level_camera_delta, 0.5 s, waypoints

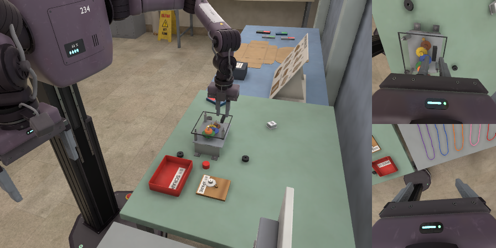R -281 351 359, 0 100 0, -53 0 -85, 110. L 117 576 884, 0 100 0, 94 0 -34, 24. Base. Camera 711, -3 58 82, 100 5 0

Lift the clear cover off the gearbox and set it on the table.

R500500500 L501526500500500500500 B500500500
